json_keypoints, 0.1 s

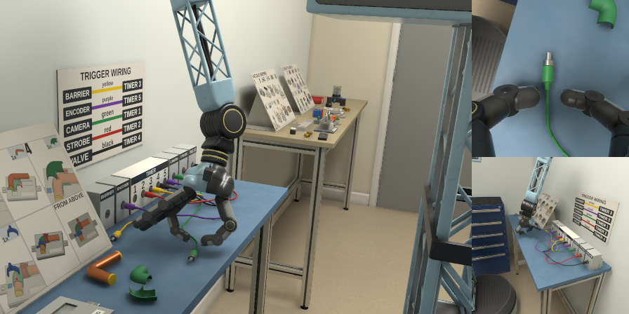R 419 -40 886, 2 48 -88, 98 19 12, 23, tips 0 -24 158, 30 125 157, 0 22 160, -30 125 157. Camera 48 921 1350, 28 -93 -25, -95 -30 6
{"arm": {"points": [417.0, -96.9, 991.4, 398.3, -43.5, 883.5, 439.8, -35.6, 888.6], "thumb": [0.0, -24.0, 158.0], "index": [30.3, 125.0, 156.7], "middle": [0.0, 21.9, 160.0], "ring": [-30.3, 125.0, 156.8]}}

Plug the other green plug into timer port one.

{"arm": {"points": [415.2, -86.0, 979.5, 396.0, -32.7, 871.5, 438.0, -24.4, 876.7], "thumb": [0.0, -23.8, 158.0], "middle": [0.0, 22.0, 159.9], "ring": [-30.3, 124.4, 156.4]}}
